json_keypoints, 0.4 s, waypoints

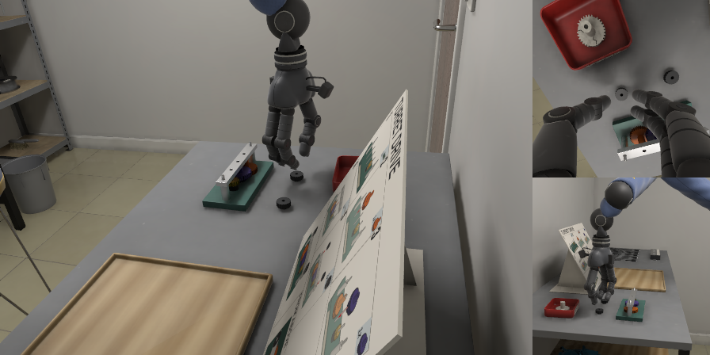R 855 18 884, 0 -1 -100, -67 -74 0, 34, tips 0 -29 176, 15 27 178, -15 27 178. Base. Camera 795 -805 1282, -1 88 -48, 100 -4 -8
{"arm": {"points": [855.3, 18.5, 1004.0, 873.5, 37.6, 883.9, 837.5, -2.1, 884.1], "thumb": [0.0, -28.9, 176.4], "index": [15.2, 27.1, 178.4], "middle": [-15.2, 27.3, 178.2]}, "base": [0.0, 0.0, 0.000]}

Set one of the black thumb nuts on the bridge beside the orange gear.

{"arm": {"points": [856.9, 20.8, 970.7, 875.1, 40.0, 850.6, 839.2, 0.4, 850.8], "thumb": [0.0, -29.4, 177.1], "index": [15.2, 27.0, 178.4], "middle": [-15.2, 27.2, 178.3]}}
